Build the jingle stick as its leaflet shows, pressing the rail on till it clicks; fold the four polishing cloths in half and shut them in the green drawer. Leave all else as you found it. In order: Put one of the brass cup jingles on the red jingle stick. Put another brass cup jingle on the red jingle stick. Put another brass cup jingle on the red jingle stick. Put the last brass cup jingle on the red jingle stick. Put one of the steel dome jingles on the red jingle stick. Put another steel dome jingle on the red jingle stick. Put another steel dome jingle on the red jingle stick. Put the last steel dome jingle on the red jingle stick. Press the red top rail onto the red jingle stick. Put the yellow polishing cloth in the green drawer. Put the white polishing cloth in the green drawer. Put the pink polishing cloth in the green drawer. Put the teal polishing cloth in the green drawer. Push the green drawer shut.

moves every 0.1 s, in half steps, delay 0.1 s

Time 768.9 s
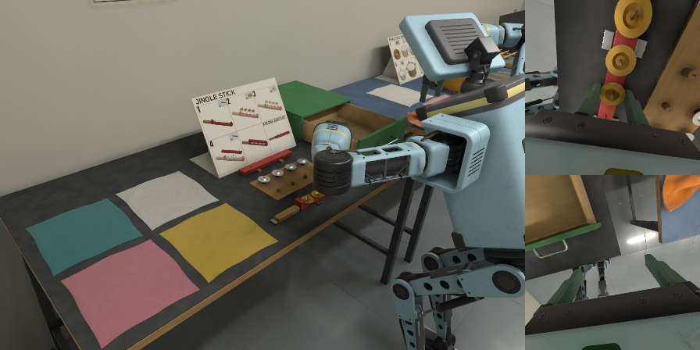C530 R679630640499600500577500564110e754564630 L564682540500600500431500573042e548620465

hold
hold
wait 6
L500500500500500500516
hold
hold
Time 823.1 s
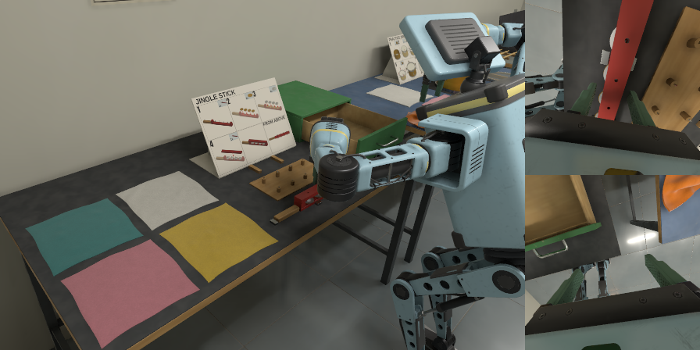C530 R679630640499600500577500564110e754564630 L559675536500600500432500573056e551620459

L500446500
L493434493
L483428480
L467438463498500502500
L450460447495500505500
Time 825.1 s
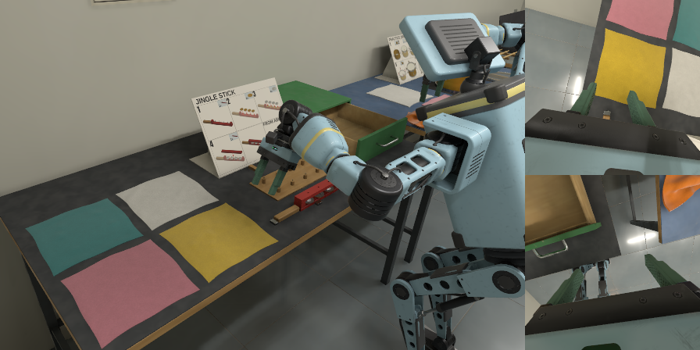C530 R679630640499600500577501564110e754564630 L502643476459584465432497573056e568615434

L436480433486500516500
L436480435486500516500
L434480433485500518500
L441482440488502517500e505502495
L452486451490502515500e503506496
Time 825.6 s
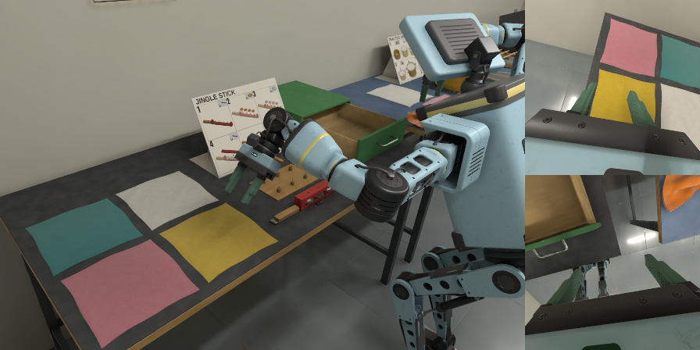C530 R679630640499600500577501564110e754564630 L485637457448572455433497574056e570615432

L462490465492500511500
L475492477495500507500
L486496486
L495498493498500502500
hold
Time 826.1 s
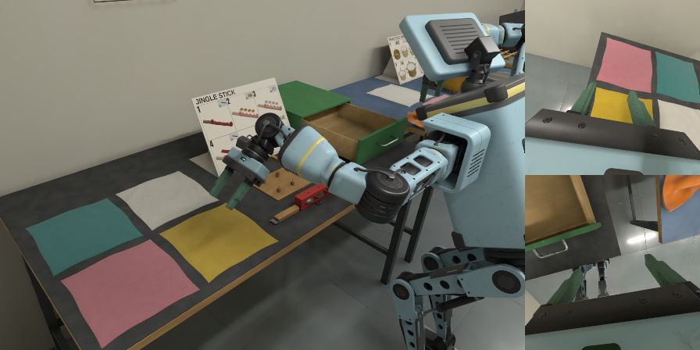C530 R679630640499600500577500564110e754564630 L479636451444567452433497574056e570615432

hold
L500500502
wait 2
R502500500
R506500503500502500500
R512500504498504500500
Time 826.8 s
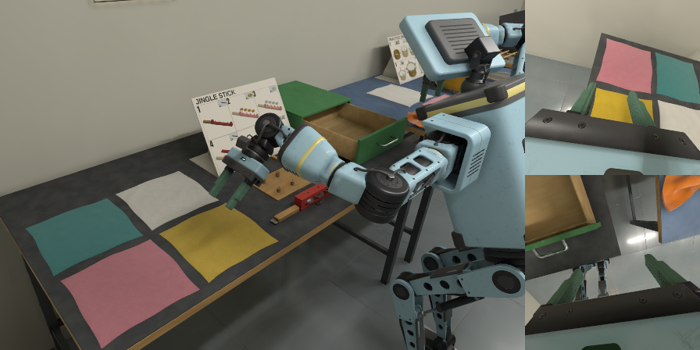C530 R679630640499600500577500564110e755564630 L479636451444567452433497574056e570615432

R517500506498506500500
R523500507498508502500
R527500508498508502500e529512492
R531500508496510501500e532514490
R535502507494510501500e537520493
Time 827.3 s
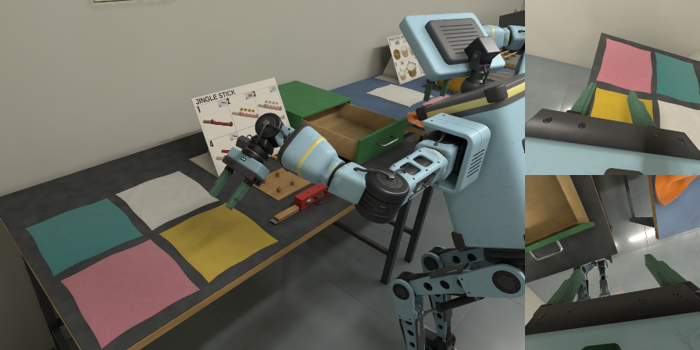C530 R685630642498600498581503559110e760567630 L479636451444567452433497574056e570615432

R540504505494512503500e541528493
R542508503492512503500e543532492
R542512502490512503500e543536494
R541514497488510502500e543542496
R539518493487508504500e543550496
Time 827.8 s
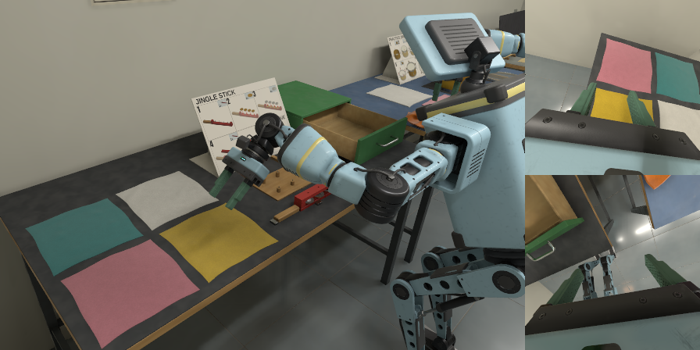C530 R697632643494599488587511548110e774578627 L479635451444567452433497574056e570615432

R536520489485506506500e541554495
R532522486483502506500e534558498
R525524481481496508500e530564502
R517524478481490510500e524566505
R510522473480484512500e515568510
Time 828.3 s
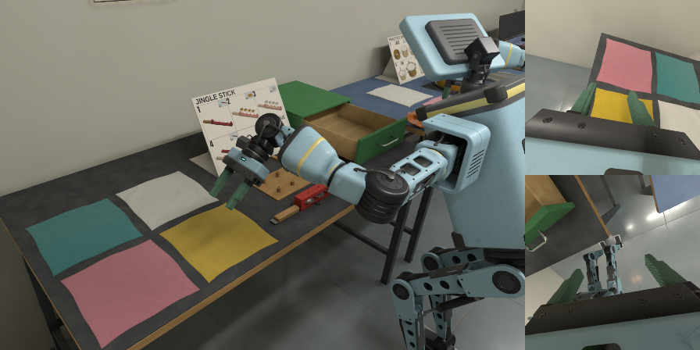C530 R704639638487595472585526547110e784595627 L479636451444567452433497574056e570615432

R504520470480476514500e508568513
R496516467480468517500e502570516
R490512466481462522500e491568521
R486506466481454524500
R482500465482446528500
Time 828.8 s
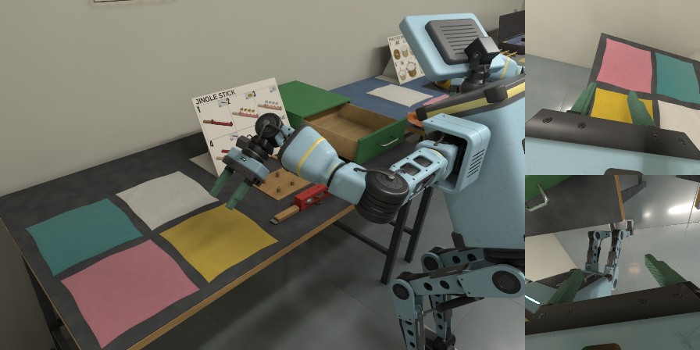C530 R703642630483586453564546562110e784610631 L479636451444567452433497574056e570615432

R480496465484442532500e468552530
R478492465486440532500e468532528
R478488465486438532500e455530534
R478486467486436532500e447530537
R478484471490436531500e438524538
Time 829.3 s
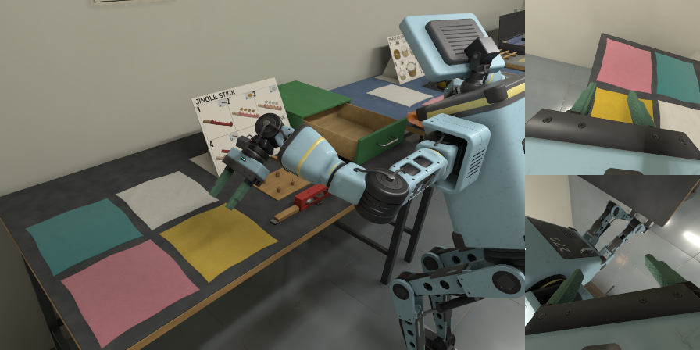C530 R697640619494573432498568573110e771626642 L479636451444567452433497574056e570615432

R475484473492440529500e439516536
R473486476495446526500e437506534
R468488482499452522500e431496533
R462490485506460517500e429486531
R455492488512468514500e432476527
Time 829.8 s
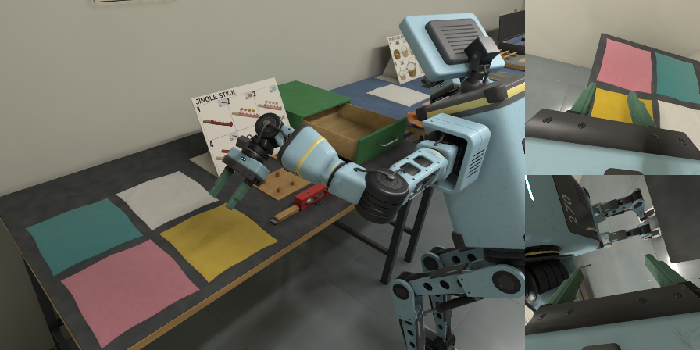C530 R690636614511571431452565559110e757628649 L479636451444567452433497574056e570615432

R449496491517476510500e436466524
R444498495521486509500e435466520
R442498496525492509500e440460514
R442498498527496508500e444456511
R441500500527500508500e449450505
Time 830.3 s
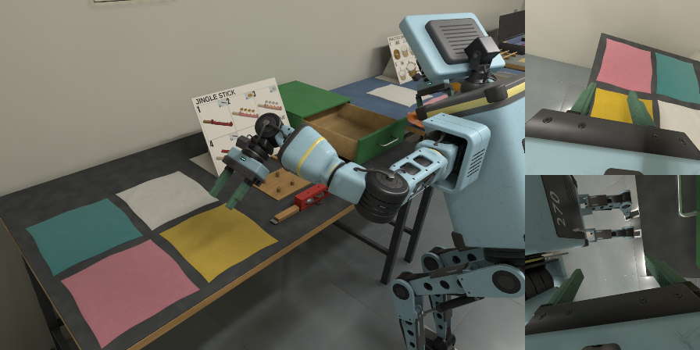C530 R673635612515586451437546562110e735616656 L479636451444567452433497574056e570615432

R441500500527502508500e453452502 Le502500500
R445496503529502510500e455452502
R451496506527502510500e460452495
R455494506525502509500e469452494
R461494505525502507500e469456492
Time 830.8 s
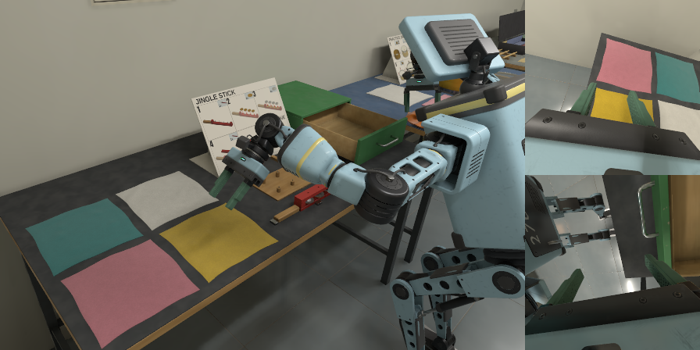C530 R659635613508596475435524572110e724603656 L479636451444567452433497574056e569615432

R463494505523502507500e471456490
R467494506519502507500e479464491
R471494506517502506500e481470491
R477494505515500506500e483470490
R481494506513500506500e487474490
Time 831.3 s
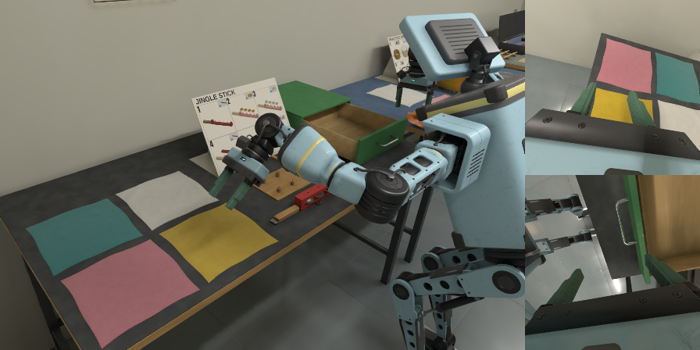C530 R651633615502600493435506576110e717593653 L479636451444567452433497574056e570615432

R485496504512500504500e491480493
R490496503508500503500e495486495
R494498501
R498500502502500500500
hold
